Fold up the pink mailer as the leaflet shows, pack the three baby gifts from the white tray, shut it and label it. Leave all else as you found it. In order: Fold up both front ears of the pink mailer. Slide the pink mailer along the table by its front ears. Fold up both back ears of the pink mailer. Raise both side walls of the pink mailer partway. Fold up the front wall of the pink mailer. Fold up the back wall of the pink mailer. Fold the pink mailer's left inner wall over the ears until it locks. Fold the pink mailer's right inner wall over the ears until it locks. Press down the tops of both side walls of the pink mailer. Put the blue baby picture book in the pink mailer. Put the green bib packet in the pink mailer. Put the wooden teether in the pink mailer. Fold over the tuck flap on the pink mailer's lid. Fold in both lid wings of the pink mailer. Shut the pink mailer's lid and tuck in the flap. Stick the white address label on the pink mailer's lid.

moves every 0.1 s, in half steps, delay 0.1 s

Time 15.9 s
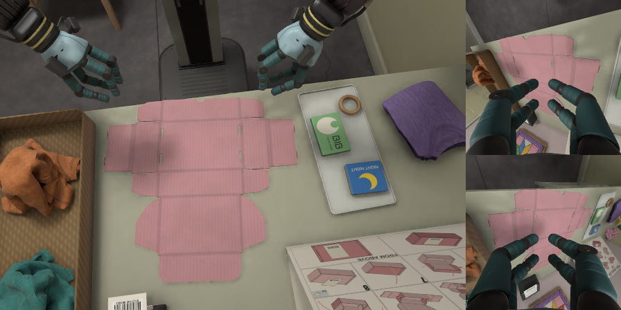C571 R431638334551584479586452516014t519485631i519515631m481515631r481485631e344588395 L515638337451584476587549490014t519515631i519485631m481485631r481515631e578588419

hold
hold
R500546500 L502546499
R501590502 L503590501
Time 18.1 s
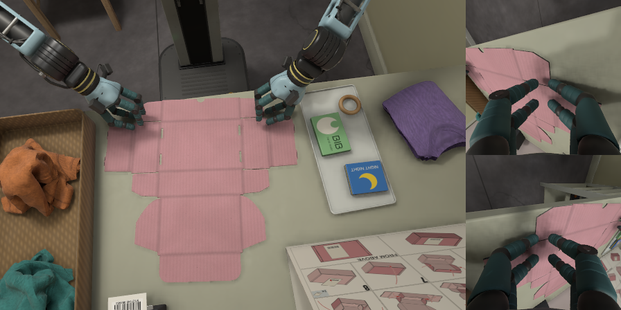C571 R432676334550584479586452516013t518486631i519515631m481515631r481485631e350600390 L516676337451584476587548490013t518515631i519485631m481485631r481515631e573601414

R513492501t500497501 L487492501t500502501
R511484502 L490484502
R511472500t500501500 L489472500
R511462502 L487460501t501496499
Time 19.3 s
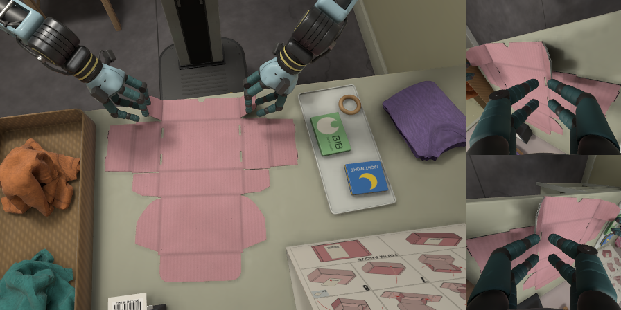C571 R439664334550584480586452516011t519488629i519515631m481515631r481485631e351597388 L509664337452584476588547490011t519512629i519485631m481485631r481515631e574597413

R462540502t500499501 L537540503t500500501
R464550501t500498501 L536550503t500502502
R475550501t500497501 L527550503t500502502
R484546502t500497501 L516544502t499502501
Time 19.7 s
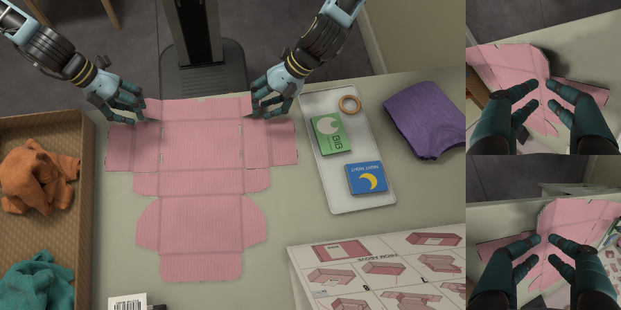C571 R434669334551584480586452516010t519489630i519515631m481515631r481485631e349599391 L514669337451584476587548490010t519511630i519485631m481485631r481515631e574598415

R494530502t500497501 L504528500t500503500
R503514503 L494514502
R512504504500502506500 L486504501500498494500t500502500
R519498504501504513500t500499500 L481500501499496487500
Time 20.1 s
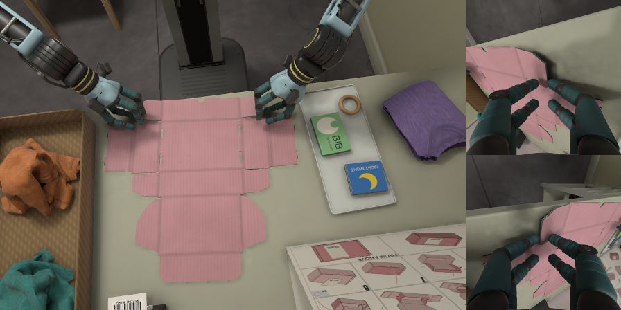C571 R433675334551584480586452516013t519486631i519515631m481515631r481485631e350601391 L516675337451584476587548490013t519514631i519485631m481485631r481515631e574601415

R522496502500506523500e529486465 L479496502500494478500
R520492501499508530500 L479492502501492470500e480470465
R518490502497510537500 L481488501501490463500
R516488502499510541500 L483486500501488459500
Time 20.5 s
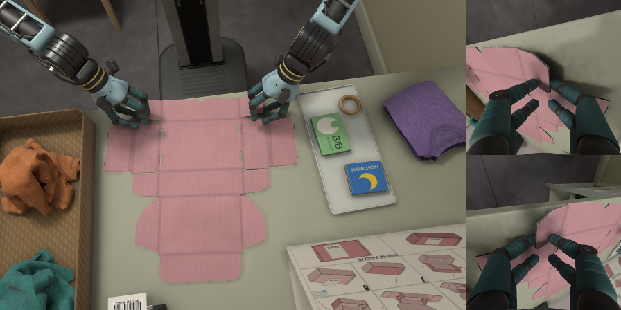C571 R436675334541589478591461513014t519485631i519515631m481515631r481485631e353599387 L513675337460588475592539493014t518515631i519485631m481485631r481515631e572598411

R517486500500512543500 L483486500500488457500
R519484499500512543500 L481484501500488455500
R522484500500512543500 L478484500499488458500
R524482501499510541500 L476482499499490460500
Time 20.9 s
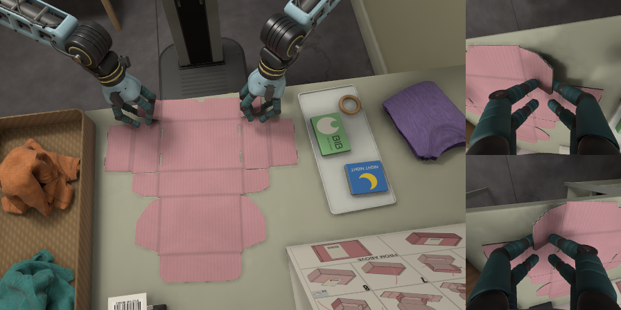C571 R438673334518595476598484508014t519485631i519515631m481515631r481485631e362597379 L510673337484595475599516499014t518515631i519485631m481485631r481515631e567593404

R530476501499508530500 L468476500499492470500
R539472502 L460472501
R546472503500498494500 L454472503500502506500
R545474504500494477500 L454476503500506522500
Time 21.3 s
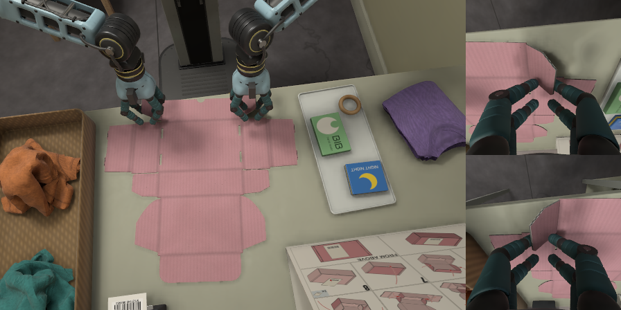C571 R442670334498597474600503503015t519484631i519515631m481515631r481485631e374595373 L506670336504597474600497504014t518516631i519485631m481485631r481515631e559590397

R532484505500494477500t500501500 L467484502500506523500
L482490503499504515500
Rt499502500 L494496502
Lt501499500
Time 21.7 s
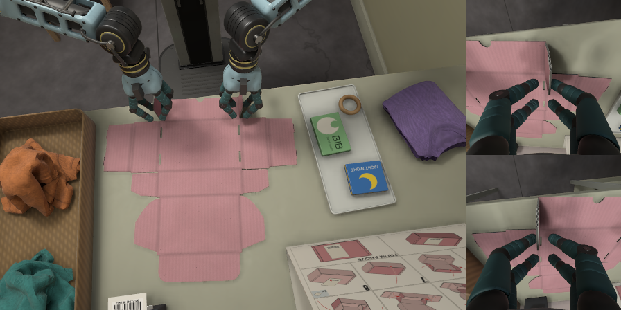C571 R448667335509596474600492505015t519484631i519515631m481515631r481485631e373595373 L500667336493596474600507502014t518516631i519485631m481485631r481515631e559591397

hold
Lt500498499
hold
R501498502501498491500t501496500i500505500m500505500r500495500 L499498503501502508500t500504499i500495500m500495500r500505500
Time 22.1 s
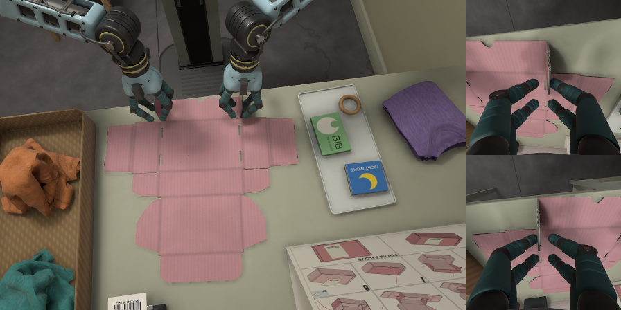C571 R449667334509596475600492505014t518485631i519515631m481515631r481485631e373595373 L500667336492596474600508501014t519516631i519485631m481485631r481515631e560591398

R501496502500494477500t501495499 L496496501500506522500t500506500e519506516
R503494503501490463500t501495499 L494494502499510535500
R508492503500488457500t500497499 L490492502500512543500t500503500
R514492503500488455500 L486492503498512546500
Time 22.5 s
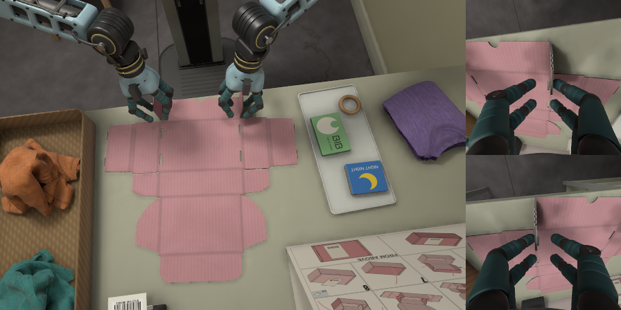C571 R449667335520595475598482508023t519480631i519519631m481519631r481481631e369596375 L499667336482595474598518498024t519521631i519481631m481481631r481519631e563592400

R520494503500488455500 L479496502498512546500
R531502503500490461500t500501500 L468504502498510539500t500499500
R546512502500494472500 L455512500500508528500
R553526503500498483500t500502500e530520484 L447526501499504515500t499498500
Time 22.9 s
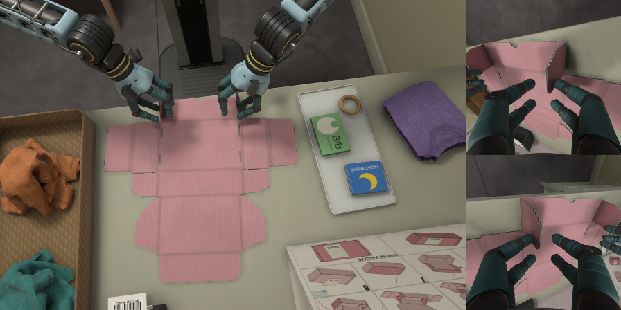C571 R453666335544587479590458514026t519477631i519520631m481520631r481480631e362600380 L495666336457587475590542492026t519523631i519480631m481480631r481520631e567596405

R555540502t500503500e541524480 L447540501t499497500e468522474
R542540503 L456542502e472518479
R525528503t500502500 Lt500497500e482510486
hold
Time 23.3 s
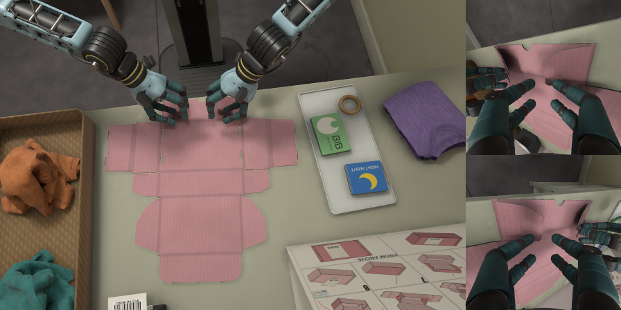C571 R462671335551584479586452515024t519480631i519520631m481520631r481480631e367604378 L486671336451584476587548490024t518520631i519480631m481480631r481520631e563600402

hold
R494478502 L505478502
R486440501499500503500 L513442501499500498500t501501500
R472414500499502509500 L527416503501498491500
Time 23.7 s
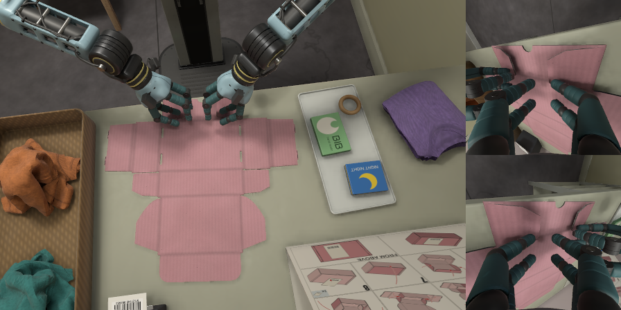C571 R463672335551584479586452515023t519481631i519520631m481520631r481480631e368604378 L485672336451584476587548490022t518518631i519480631m481480631r481520631e563601401

R460412501500504522500t500500501 L539412502501494480500e518446508
R451432502500508532500 L548430503501492470500t500501500e509442501
R451454500500510539500 L548454501500490461500
R457478500501512542500t500499500 L543478500500490457500
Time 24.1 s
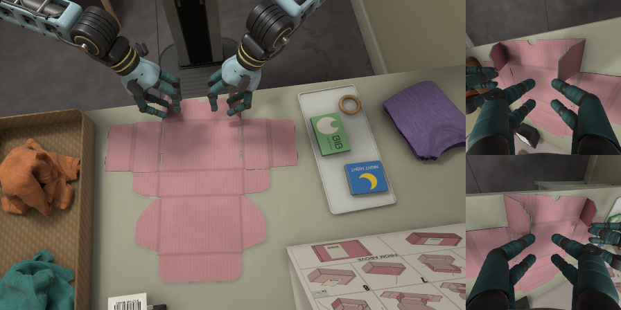C571 R457659335542588478591460514023t519480632i519520631m481520631r481480631e364597378 L491659336459588475591540492023t519520631i519480631m481480631r481520631e566593403

R463494499500512543500 L536494499500488457500
R470512499500510539500 L530510499500490461500
R478526500500508532500e537488479 L523526500500492468500
R485544499500506522500 L515544501500494478500
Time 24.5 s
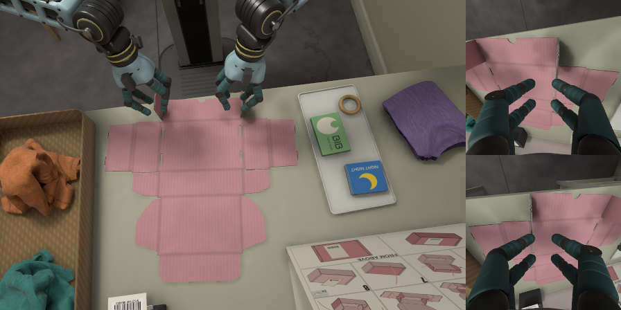C571 R450657334519595475598482508024t519480632i519520631m481520631r481480631e368593375 L498657336482595474598518498024t519520631i519480631m481480631r481520631e563587400

R492558501 L507560502e478516483
R496556501 L503556501e485518489
R499538503 L499536503
hold
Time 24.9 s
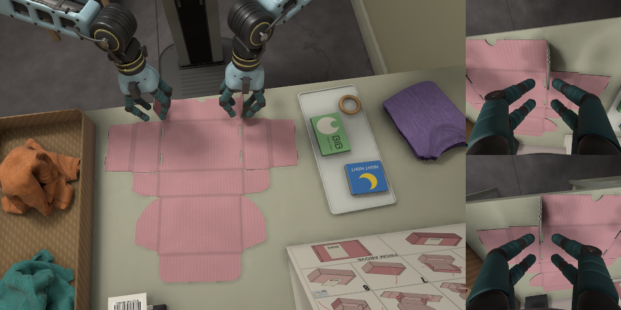C571 R447666334510596475599491505024t519480632i519520631m481520631r481480631e372594373 L500666336492596474600509501024t519520631i519480631m481480631r481520631e560589398

hold
hold
L501500502
hold
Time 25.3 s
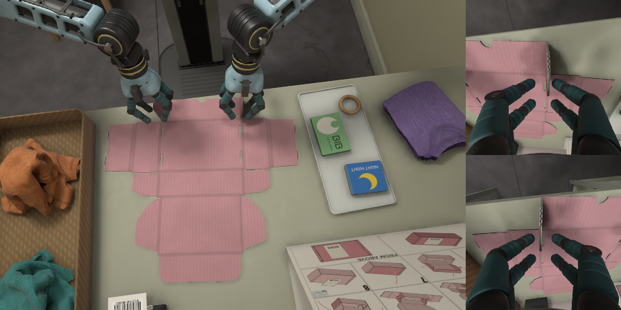C571 R448668334510596474599491505024t519480632i519520631m481520631r481480631e373595373 L500668336492596474600509501024t519520631i519480631m481480631r481520631e560590397

hold
R501498504t500506500i500495500m500495500r500505500 L501498502t500495500i500504500m500504500r500496500
R502498506 L503498503500502500500
Rt500506500i500495500m500495500r500505500 Lt500495500i500504500m500504500r500496500
Rt500506500i500495500m500495500r500505500 L501498502t500495500i500504500m500504500r500496500
Rt500506500i500495500m500495500r500505500 Lt500495500i500504500m500504500r500496500
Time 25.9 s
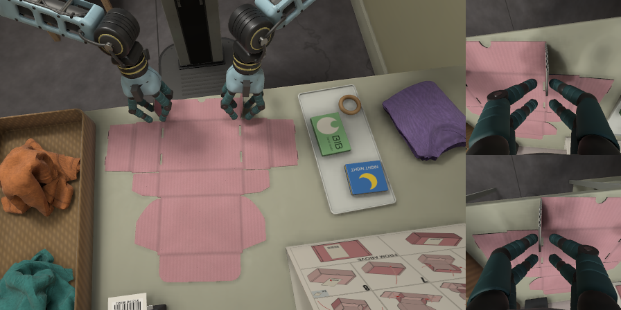C571 R448668335510596474599491505014t519485632i519516631m481516631r481484631e373595373 L501668336492596474600509500016t519515631i519484631m481483631r481517631e560590398

Rt500506500i500495500m500495500r500505500 Lt500495500i500504500m500504500r500496500
Rt500506499i500495500m500495500r500505500 Lt500495500i500504500m500504500r500496500
R500498504t500506499i500495500m500495500r500505500 L498498507t500495500i500504500m500504500r500496500
R497498520500498500500i500495500m500495500r500505500 L497498525500498500500t500495500i500504500m500504500r500496500
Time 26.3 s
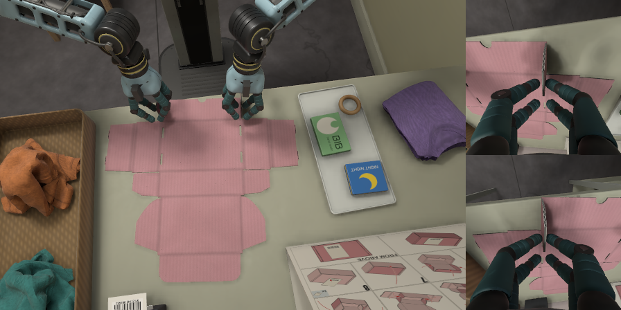C571 R448668335510596474599491505002t519492632i519510631m481510631r481490631e373595373 L501668336492596474600509500006t519510631i519488631m481488631r481512631e560590398

R492498540500496500500t500501499i500498499m500499499r500501499 L493498548500494500500t500496500i500504500m500504500r500496500
R489498556500494500500t500505497i500492496m500494497r500506497 L491500566t499500500i500499500m500504500r500496500
R487500561500494500500t500509496i500486493m500489494r500511494 L490500573499492498500t500500499m500504500r500496500
R490500562500494500500t500511495i500483492m500485493r500515493 L488500575500494500500t500496498i500505498m500503499r500497499
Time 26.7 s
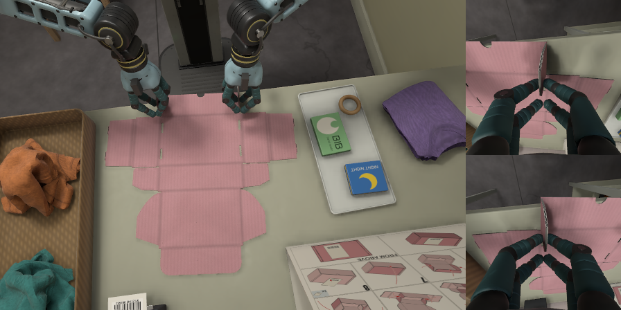C571 R447668339510596475599491507000t519493631i519509631m481507631r481493631e370595374 L500668342492596474600509502001t519507632i519490632m481492631r481508631e562590399

R489500560500494500500i500484492 L488500573500492500500t500491497i500512496m500508496r500492496
R490498562500494500500 L488500573500494500500t500488495i500517492m500514492r500486492
R490498562503492501500m500487493r500513493 L490500573500492500500i500517492m500514492r500486492e510494509
R490498562501492502500 L488498573500494500500t500489495i500517492e510494509
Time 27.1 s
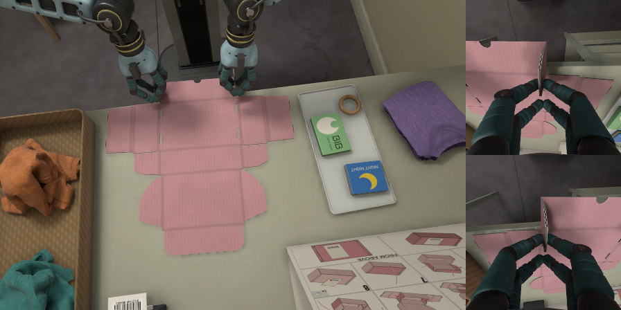C571 R445668349511596475599491510000t519494631i519508631m481506630r481494630e366595377 L498668354494596473599508506000t519505631i519490631m481494630r481506630e565590402

R490500557 L489498571502494499500
R493500542500496500500 L492498550502496499500
L496500527
hold
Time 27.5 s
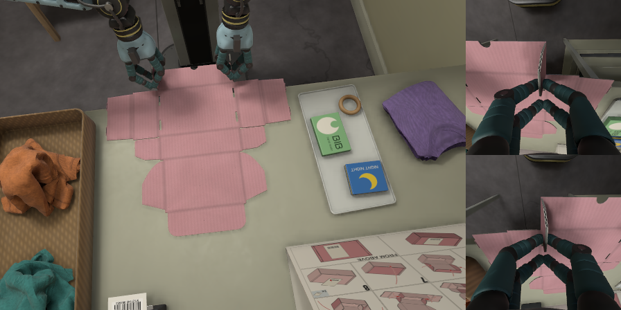C571 R443668359511596475599492514000t519494631i519508631m481505630r481495630e363595378 L496668365495596473599508510000t519504631i519491631m481495630r481506630e567589404

hold
hold
R501498502
Rt500505498i500492497m500493497r500507497 Lt500495498i500509497m500507497r500493497
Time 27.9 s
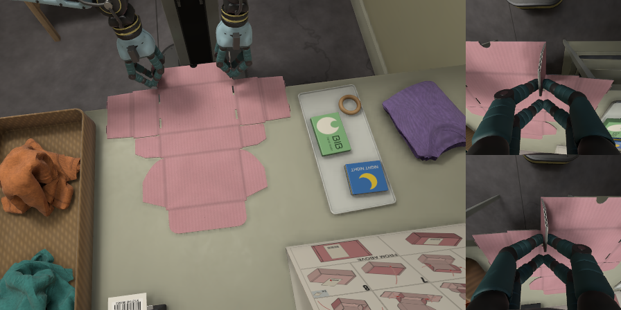C571 R443668359512596475599492515000t519494631i519508631m481505630r481495630e363595379 L495668366495596474599508510000t519504631i519491631m481495630r481506630e567590404

Rt500501500i500501500m500500501r500500501 Lt500499500i500499500m500499500r500499500
Rt500498500i500502500m500502500r500498500 Lt500502500i500498500m500498500r500502500
Rt500496500i500504500m500504500r500496500 Lt500504500i500496500m500496500r500504500
Rt500491499i500506499m500506499r500494499 Lt500510499i500493499m500494500r500507500
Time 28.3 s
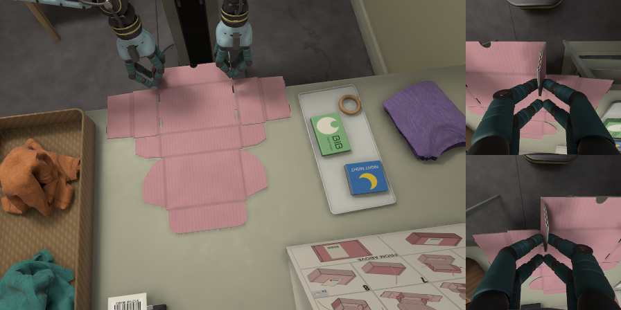C571 R443668359512596475599492515002t519493631i519511632m481507631r481493631e363595379 L495668366495596474599508510002t519506631i519488632m481492630r481507630e567590404

Rt500492500m500506500r500494500
Rt500495500i500502500m500505500r500495500 Lt500506500i500499500m500495501r500505501
hold
R500480500 L502480499i500502500
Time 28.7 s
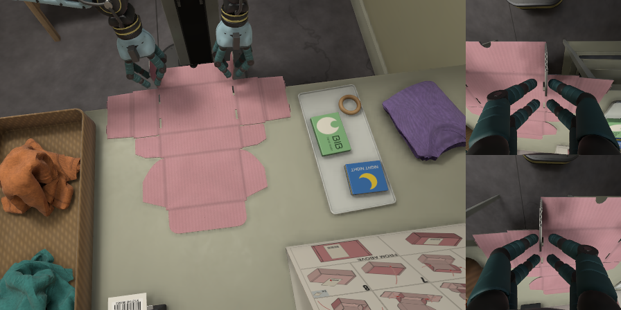C571 R443668359512596475599492515014t519485631i519515631m481513630r481487630e363595379 L495668366495596474599508510015t519515631i519483631m481487631r481513631e567590404

R498444494501500497500 L504446494499500503500r500501500
R494432474501498491500m500501501r500499501 L514432475500504511500r500501500
R483448444503494480500 L529448448498506522500
R476478415503492469500 L544476419497510531500
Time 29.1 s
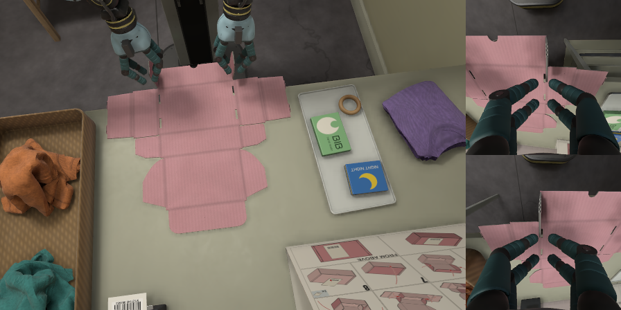C571 R443660357515596476598489515014t519485631i519515631m481515631r481485631e361593379 L497660364492596473599511509014t519515631i519485631m481486631r481515631e568587406

R469500392504490462500e453504540 L553498400496510538500
R465510383503490458500e468508529 L559508391494510541500
R463512377502490456500e480516521 L560514389495510543500
R463520381500492461500 L559522391493510537500
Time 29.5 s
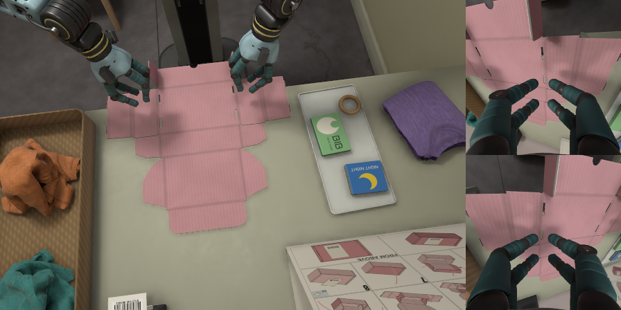C571 R439660340536592481593468520014t519485631i519515631m481515631r481485631e354592385 L505659348470591473595532503014t519515631i519485631m481486631r481515631e574588413

R466536389498494468500 L553538398494508530500
R472558399498496479500 L547558407495504519500
R477578408 L540578414
R485574429 L530572433
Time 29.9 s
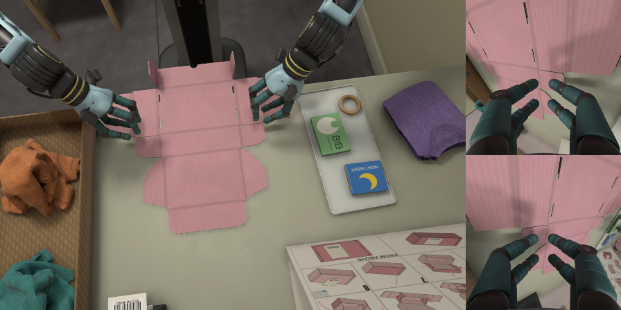C571 R434666321552584484585452523014t519485631i519515631m481515631r481485631e355598385 L514666330454584473588548498014t519515631i519485631m481486631r481515631e573595412

R490550459 L515548462
R497522486 L506522487
hold
hold
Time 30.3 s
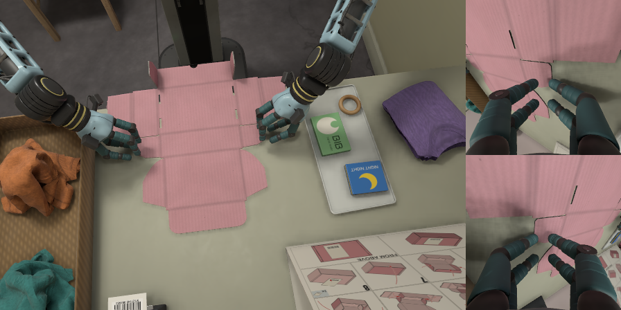C571 R433674313553584484584451523014t519485631i519515631m481515631r481485631e361604382 L517674323453584472588548498014t519515631i519485631m481486631r481515631e568601407

hold
hold
hold
R501510502 L498508501
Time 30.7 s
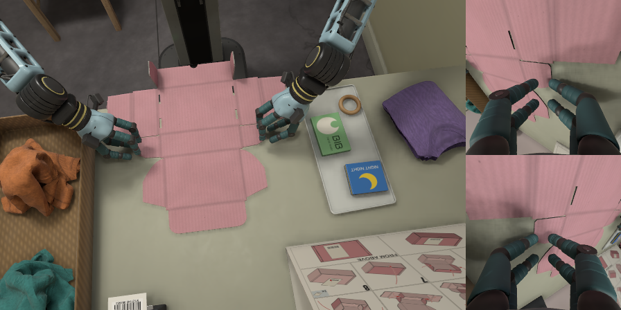C571 R433674313552584484584452523014t519485631i519515631m481515631r481485631e361604382 L517674323453584472588548498014t519515631i519485631m481486631r481515631e568601407

R503518501 L496518501e490506491
R507518502 L492518501e489504489
R511510502 L489510500
R512502504 L487502499
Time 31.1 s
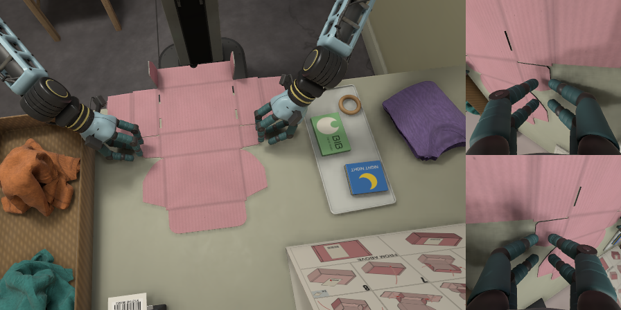C571 R433676313552584484584452523013t519486631i519515631m481515631r481485631e362605381 L516676323453584472588548498013t519514631i519485631m481486631r481515631e567602406

R514500503 L485500499
R512492504t500499501e508492493 L487492501
R511484502 L487484501
R511472502 L489472500
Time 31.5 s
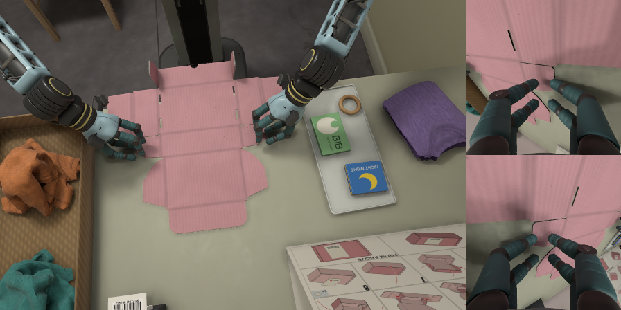C571 R435676314552584484585452523016t518482632i519515631m481515631r481485631e363605381 L515676323454584472588548498017t519518632i519485631m481486631r481515631e566601405

R512460504 L487460501t500496499
R515452505t500506499 L484454502t500494499
R519452505t500507498 L477452502t500493499
R526458505t500509498 L472456500t500492498
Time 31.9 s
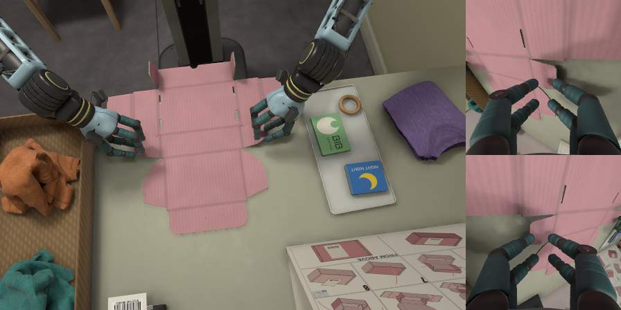C571 R436670314552584483585452523019t518479633i519515631m481515631r481485631e362602380 L513670323454584472588547498019t519520632i519485631m481486631r481515631e567598405

R530464506 L470462499t500491498
R526476505t500509498 L474476499t500490497
R517490504t500508498 L486492501
R492510501t500506498 L508512503
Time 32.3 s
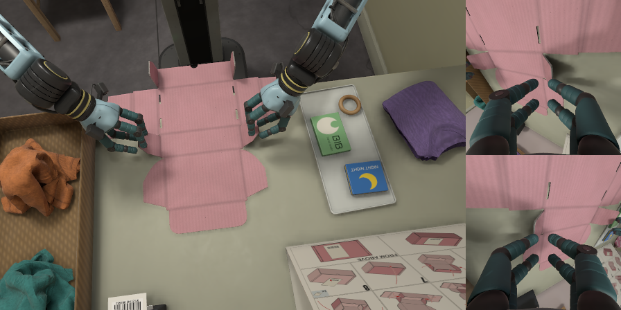C571 R440664314552584483585453523012t518487631i519515631m481515631r481485631e362599380 L510664322454584472588547498011t518512630i519485631m481486631r481515631e567596404

R472526500t501502499 L527526504
R463542499 L536540505t500501501
R465550499t501498501 L534550506t500502501
R474550499t500498501e501516504 L526550505t500503501
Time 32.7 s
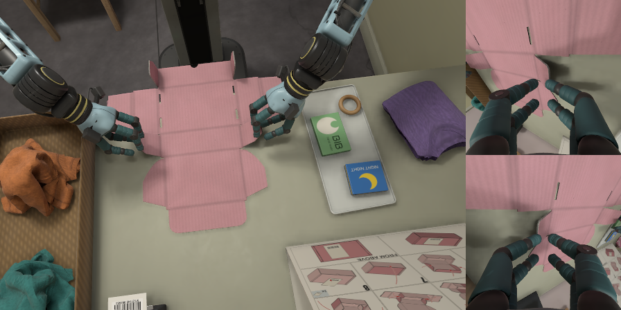C571 R436668314552584484585452523009t519490629i519515631m481515631r481485631e361601381 L514668323453584472588548498009t518511630i519485631m481486631r481515631e567597406

R483544500t500497501 L517544504t500503501
R494528502t499497501 L503528503t500503501
R503514503t499497501 L494514502
R512504504500502506500 L486504501500498494500e487494484
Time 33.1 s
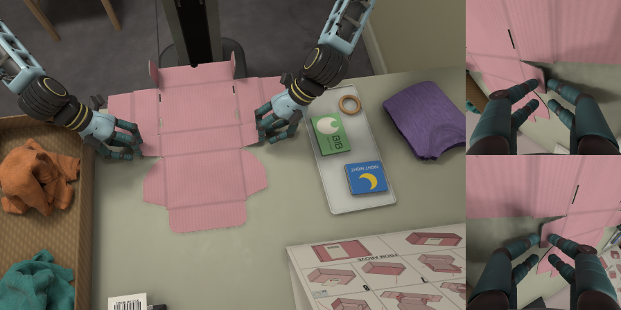C571 R433675313552584484584452523012t519487631i519515631m481515631r481485631e362603381 L516675323453584472588548498013t518514631i519485631m481486631r481515631e567601406

R519500505499504513500t500499500 L481498501502498489500t500501500e486480482
R521494505498506522500 L478494500502494478500
R521492505497508531500 L480492499503492469500
R518488502497510537500 L482488498503490463500
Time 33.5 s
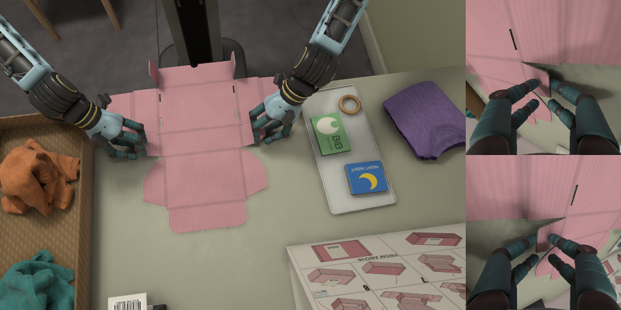C571 R436675314545587482589459522013t518485631i519515631m481515631r481485631e364602379 L513675323460587472591541500014t518515631i519485631m481486631r481515631e565599404

R518486502496510540500 L482486498503490458500
R518486502495512543500 L482486498503488458500
R519484504495512543500 L482484498505488457500
R520484503495512543500 L478484500505488457500
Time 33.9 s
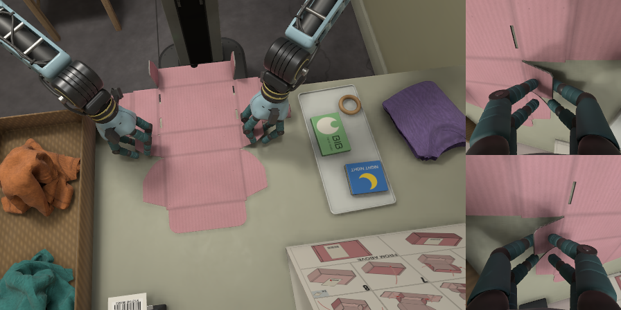C571 R438674314523595478597481517014t518485631i519515631m481515631r481485631e370597375 L511674322483595473598519506014t518515631i519485631m481486631r481515631e560592398

R522482502496510540500e576474468 L476482499504488460500
R531476503496508529500 L468476500501492470500
R539472506 L461472498e449480473
R546472508500498494500 L454472498500502506500
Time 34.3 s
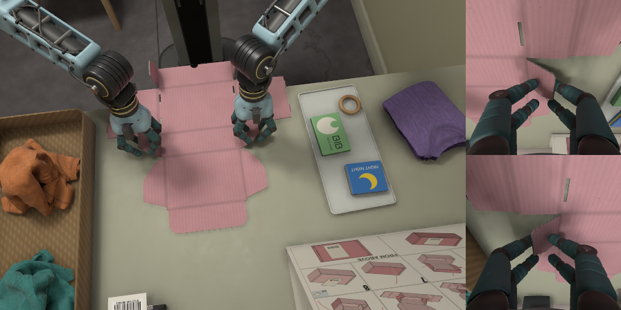C571 R442671314501597474599502511014t518485631i519515631m481515631r481485631e381592370 L507671322505597474599498513014t518516631i519485631m481486631r481515631e551588391

R546476508502494478500 L454476498498506522500
R531484507502494478500 L468484500499506524500
R517490504 Lt500499500
L494496502
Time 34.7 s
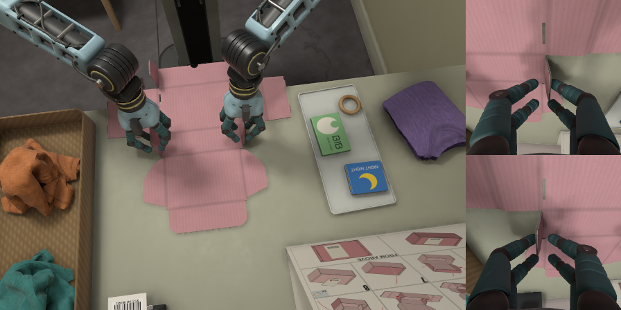C571 R449667315510596475599493514014t518484631i519515631m481515631r481485631e383591370 L501667321496596474599507510015t518516631i519485631m481486631r481515631e549587390

Lt501498500
Rt500501500 L499498503
hold
Rt500502500 Lt500498499
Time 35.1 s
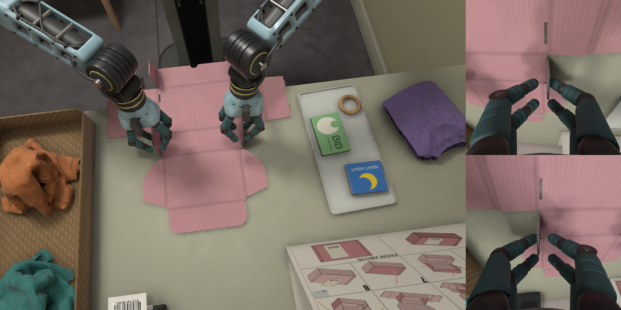C571 R449667315511596475599492514014t518484631i519515631m481515631r481485631e382592370 L500667321495596474599508510014t519515632i519485631m481486631r481515631e550587391

hold
R501498502501498491500t500496500i500505500m500505500r500495500 L499496503498502507500t499504499i500495500m500494500r500505500
R503494503502494478500t500495500 L499494503498506522500t499506499
R506492504503490464500t500494499 L497492503497510536500t499506500
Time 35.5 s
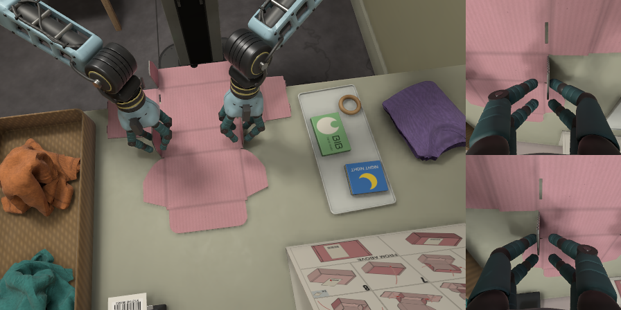C571 R450667315514596476598490514018t518483632i519517631m481517631r481483631e382592370 L500667321493596474599510509018t519517631i519483631m481483631r481517631e550587391

R510490505504488455500 L494492502495512543500m500498500
R515492505503488454500 L487492501494512545500
R521496505503488454500 L479496502494512545500
R532502505502490461500t500502500 L468504500496510540500t501499500
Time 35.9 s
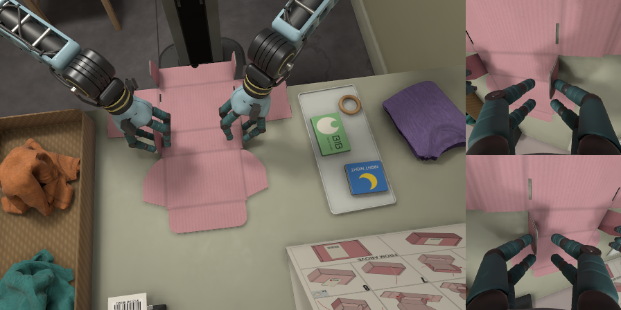C571 R452665316538591480592466520026t518477631i519520631m481520631r481480631e374596373 L498666321468591472594534502026t518522631i519480631m481480631r481520631e557591395

R545512504503494473500 L454512498496508527500
R552526508501496485500t500503500 L447526497498504516500e473526485
R554540507 L447540497t500498500
R542540507t501503500 L459542499t500497500
